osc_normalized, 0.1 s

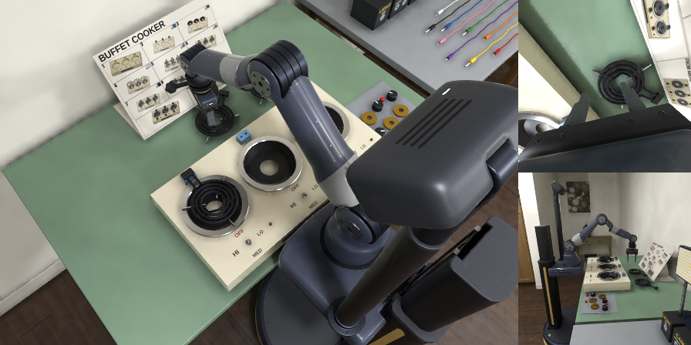R 633 29 112, -1 0 -100, 97 -25 -1, 59. Base. Camera -62 429 1118, 37 -33 -87, -66 -75 0

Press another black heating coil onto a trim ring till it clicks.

[0.119, -0.109, -0.056, -0.004, -0.001, -0.115, -0.07, 0.000, 0.000, 0.000]
